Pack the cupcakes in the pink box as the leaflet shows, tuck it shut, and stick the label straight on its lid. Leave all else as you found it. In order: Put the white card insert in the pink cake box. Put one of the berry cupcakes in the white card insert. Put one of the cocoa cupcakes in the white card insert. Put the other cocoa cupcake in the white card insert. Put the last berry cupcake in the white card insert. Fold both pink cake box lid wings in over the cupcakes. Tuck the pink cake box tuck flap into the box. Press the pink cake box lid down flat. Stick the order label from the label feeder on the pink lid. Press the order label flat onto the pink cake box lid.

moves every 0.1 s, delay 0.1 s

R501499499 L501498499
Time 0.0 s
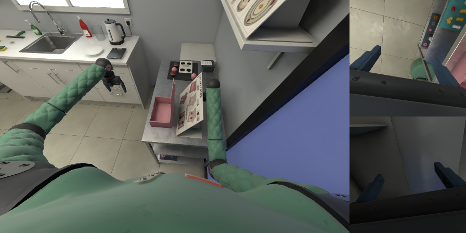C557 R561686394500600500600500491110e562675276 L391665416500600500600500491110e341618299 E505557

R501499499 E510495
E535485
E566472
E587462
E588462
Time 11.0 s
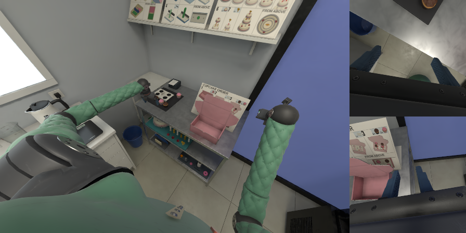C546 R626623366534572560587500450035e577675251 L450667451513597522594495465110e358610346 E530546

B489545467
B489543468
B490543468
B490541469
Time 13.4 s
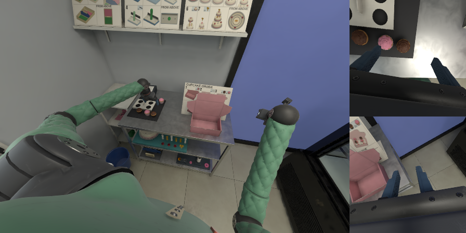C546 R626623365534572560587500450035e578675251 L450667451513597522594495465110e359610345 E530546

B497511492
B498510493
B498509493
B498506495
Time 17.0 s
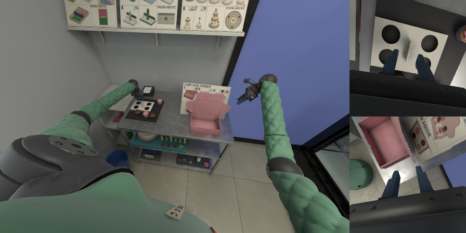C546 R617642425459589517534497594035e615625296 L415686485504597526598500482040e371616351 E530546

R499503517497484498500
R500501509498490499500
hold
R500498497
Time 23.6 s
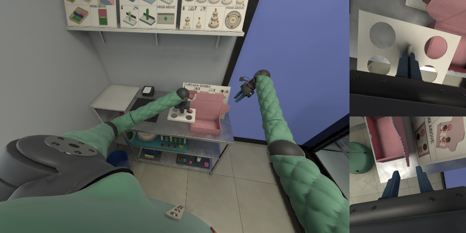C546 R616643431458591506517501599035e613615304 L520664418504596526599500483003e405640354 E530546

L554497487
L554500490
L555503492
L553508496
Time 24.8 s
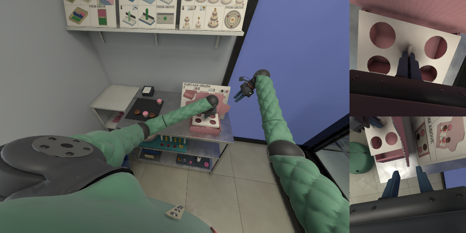C546 R615643431458591506517501599035e612615304 L563678419504596526599500483003e445646357 E530546

hold
L503509501
L504520503500499500500
L504530503
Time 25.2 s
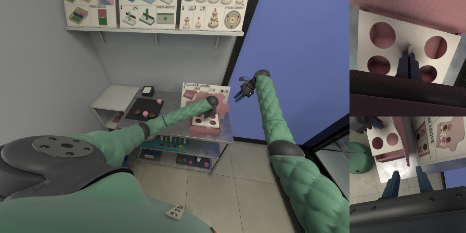C546 R615643431458591506517501599035e612615304 L564683420504597526599500483003e446647356 E530546

L502533503
L501533501
L501529500
L501524500
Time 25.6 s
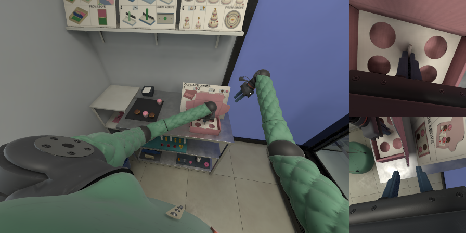C546 R615643431458591506517501599035e612615304 L565697421504597526599500484003e447651353 E530546

L500516501500500500522
L500508501
hold
hold
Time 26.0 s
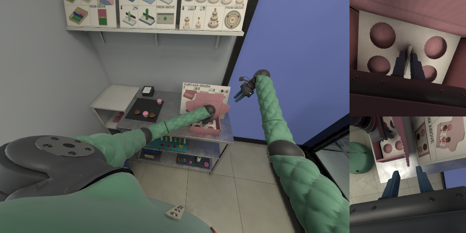C546 R615643431458591506517501599035e612615304 L565702422504597526599500484025e448652352 E530546

hold
hold
L501484498e507493507
L500471498e505490511
L497460500
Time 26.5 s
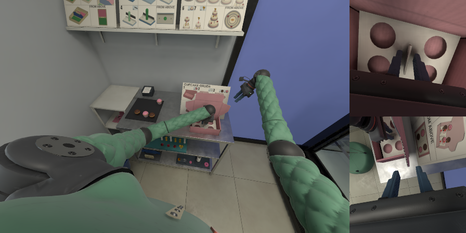C546 R615643431458591506517501599035e612615304 L565698422504597526599500484025e447650354 E530546

L492460500
L481459504
L468463508500500500508
L456471512
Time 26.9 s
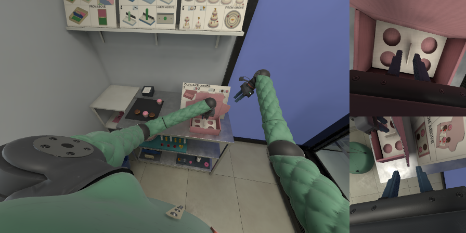C546 R615643431458591506517501599035e611615304 L558682423504596526599500484025e439646357 E530546

L451479513500500501515
L447487514e463488504
L445493515500500500507e460488502
L445499517
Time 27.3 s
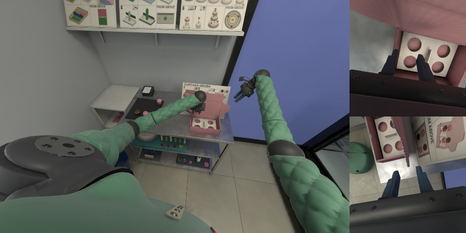C546 R615643431458591506517501599035e612615304 L538675429504596526599500484047e421642358 E530546

L447503517500500500507
L447504520
L448504522500500500507
L450505526
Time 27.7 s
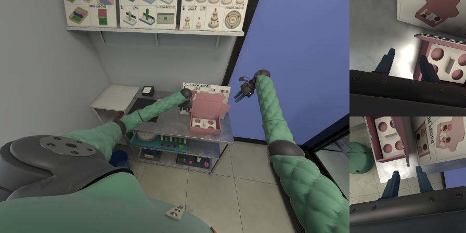C546 R616643431458591506517501599035e613615304 L516676438504596526599500484061e405638356 E530546

L451505530500500501507
L456505533e488487505
L460503538500500500506e495487509
L463502544
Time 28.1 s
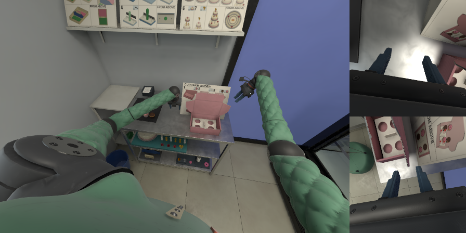C546 R616643431458591506517501599035e613615304 L496679451504597526599500483074e396632356 E530546

L468502544
L467502547
L468502546501500500500
L467503545
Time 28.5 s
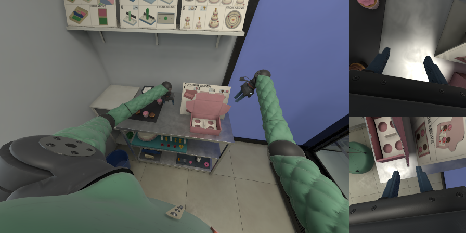C546 R616643431458591506517501599035e613615303 L482681471504597525599500483074e397628360 E530546

L466503545
L465504543
L466504541
L471503535
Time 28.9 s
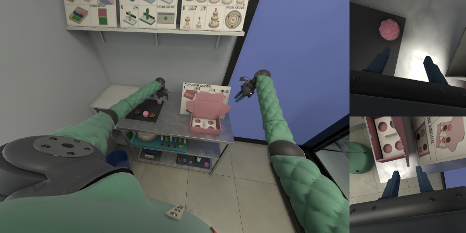C546 R616643431458591506517501599035e613615303 L468684490505597525599500483074e403623365 E530546

L479502525
L489499511
L497497502
L500497498
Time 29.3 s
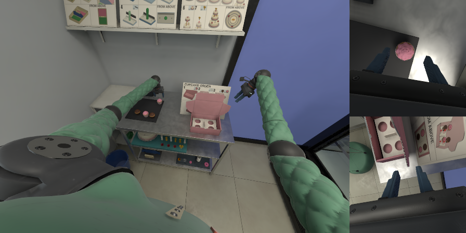C546 R616643430458591506517501599035e613615303 L460685499504597525599500483074e406621368 E530546

hold
L500500499
L499508499
L498517500
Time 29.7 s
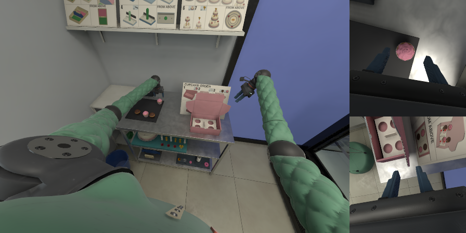C546 R616643430458591506517501599035e613615303 L460686500504597526599500483074e406622368 E530546

L498524499e523502507
L499526499
L499524498
L500521497
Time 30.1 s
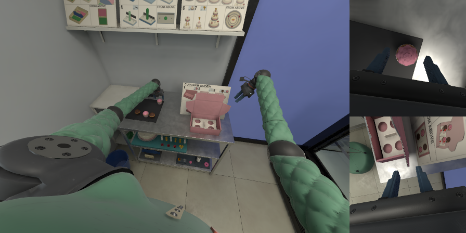C546 R616643430458591506517501599035e613615303 L459697500504597526599500483074e410624368 E530546

L500511498
hold
hold
L500497498500500500473
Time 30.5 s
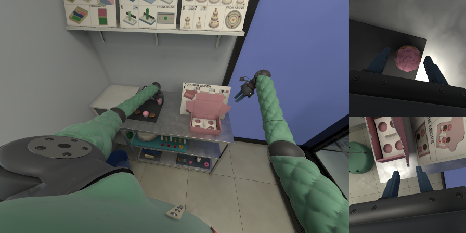C546 R616643430458591506517501599035e613615303 L459701500504597526599500483074e411625367 E530546

hold
hold
hold
L500498498500500500497
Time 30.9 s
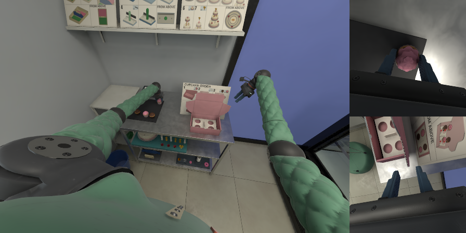C546 R616643430458591506517501599035e613615303 L459701500504597526599500483047e411625368 E530546

hold
hold
L500485498
L501473497
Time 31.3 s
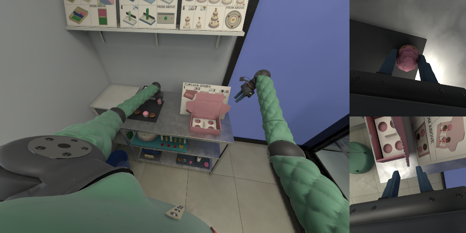C546 R616643430458591506517501599035e613615303 L459700500504597525599500483045e410625367 E530546

L506463491
L512461482
L519462472500501500500
L526466464500502500500
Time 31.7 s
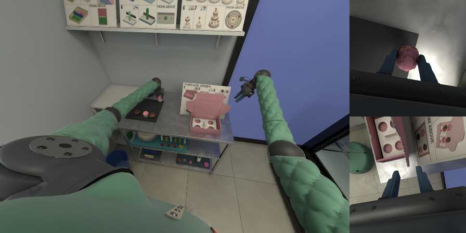C546 R616643430458591506517501599035e613615303 L464685493504596526598500483045e402623365 E530546

L530474460500502501500
L533480457500502501500e498504496
L534485457500502500500
L536488456499502500500
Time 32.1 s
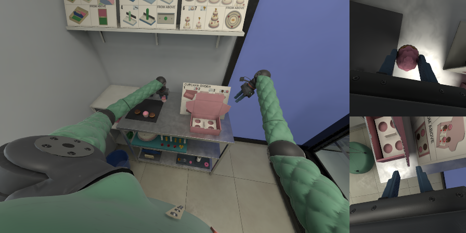C546 R616643431458591506517501599035e613615303 L477677477504596527598501480045e396624361 E530546

L537490456499502500500
L538492456500502501500
L540495456500502501500
L540496458500502500500
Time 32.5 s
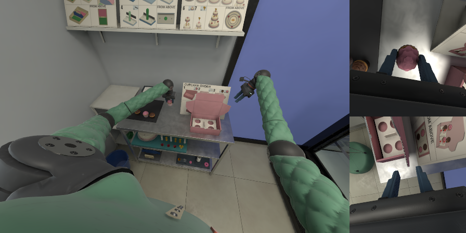C546 R616643431458591506517501599035e613615303 L493674459504596527597502477045e396629359 E530546

L539495457499502500500
L537493457499502501500e518510501
L539493459500502501500
L542494461500502500500
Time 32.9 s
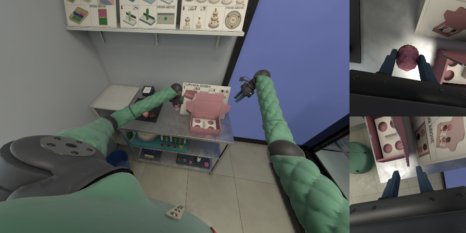C546 R616643431458591506517501599035e613615304 L509672442504596526597503474045e401633358 E530546

L546497469500502500500
L551500476500502501500
L554505485500502501500
L555510491500502500500
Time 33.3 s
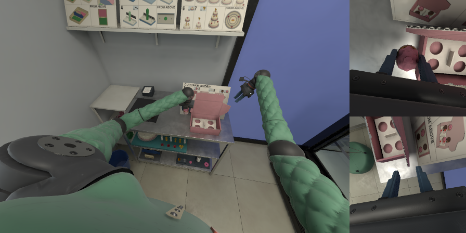C546 R616643431458591506517501599035e613615304 L529673432504596526596504471045e416639359 E530546

L553517497500502500500
L548522500500502500500e551506506
L536529501500502500500
L523531501501502500500
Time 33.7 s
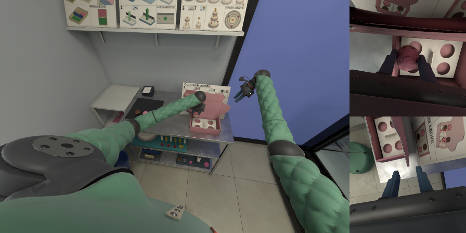C546 R615643431458591506517501599035e612615304 L548682432504597525595504469045e433642360 E530546

L512531500
L504524499
L500515498
hold
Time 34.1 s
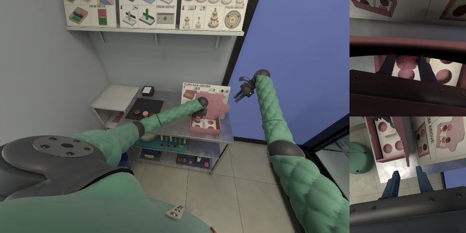C546 R615643431458591506517501599035e612615304 L552693432504597526595504468045e437645358 E530546

hold
hold
L501504499
L502509498
L501510498500499500500
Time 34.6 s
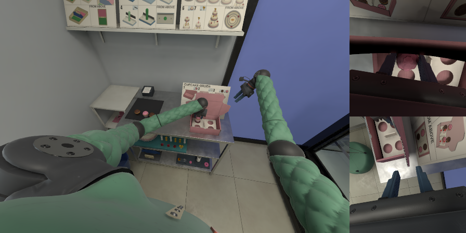C546 R615643431458591506517501599035e612615304 L552695432504596526595504468045e437646357 E530546

L500507498500498500500
L500504499500495499500
L500502498500492498500
L500502499500490497500
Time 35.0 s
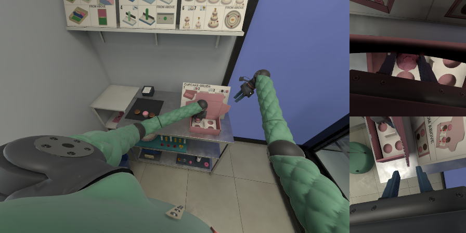C546 R615643431458591506517501599035e612615304 L552698432504596526596503473045e438647356 E530546

L500502499499488497500
L500502499499487497500
L499503498500488496500
L499504499500488496500e510504496
